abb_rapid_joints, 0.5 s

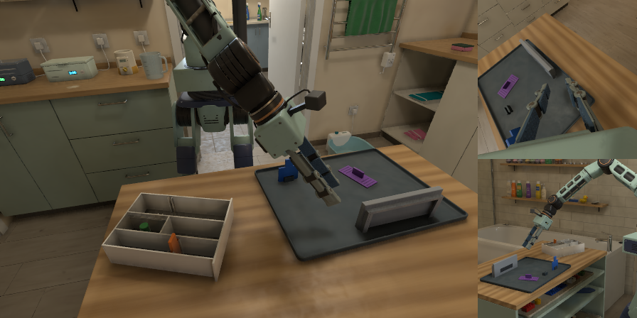R joints 12 57 39 90 9 23 104, 613 299 917, 18 60 -78, 96 -28 0, 40. Torso joints 400. Base. Camera 984 144 1232, -83 -3 -55, -1 100 -5
MoveAbsJ [12.3,57.4,38.7,89.9,9.5,22.9,104.0], vmax, fine, tool0;
g_MoveTo 40.0;
Set_torso [399.9];
Set_base [0.0,0.0,0.0];

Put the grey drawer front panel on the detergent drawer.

MoveAbsJ [1.7,69.3,42.1,66.2,2.9,43.6,96.4], vmax, fine, tool0;
Set_torso [399.1];
